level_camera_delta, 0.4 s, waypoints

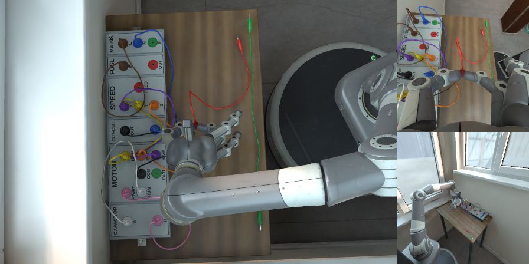R -20 1214 156, 7 77 63, 100 -7 -3, 4, tips 0 -15 159, 30 98 175, 0 12 161, -30 98 175. Base. Camera 1373, -1 99 12, 100 1 0

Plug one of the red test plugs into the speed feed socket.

R447500592523499503496t500519486i500497501m500471479r500498501 B500500500
